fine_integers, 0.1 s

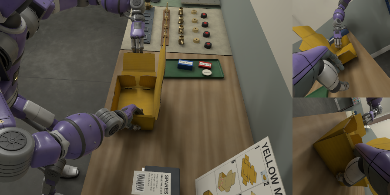R 526 -102 27, 54 11 -84, -8 99 9, 4, tips 15 39 122, 21 58 124, 5 58 124, -12 58 122. L 471 288 87, 3 -30 -95, -11 95 -31, 34, tips 15 -23 125, 21 -71 125, 3 -71 125, -13 -72 122. Base. Camera 604 -723 813, -5 70 -71, 100 9 1
52601,-10218,2711,-644,25656,1414,376,1513,3930,12232,2099,5809,12368,463,5803,12433,-1222,5841,12150,47060,28780,8719,-1736,30825,-4819,3352,1516,-2253,12462,2071,-7090,12514,348,-7120,12543,-1251,-7216,12164,0,0,0

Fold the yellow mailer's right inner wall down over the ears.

52492,-10151,2010,-565,25652,1269,0,1518,5543,11530,1999,5009,12068,496,4991,12026,-1185,5485,12009,47064,28786,8706,-1736,30825,-4824,3345,1531,-2261,12464,2073,-7085,12516,350,-7125,12540,-1249,-7222,12160,-7,-1,-1
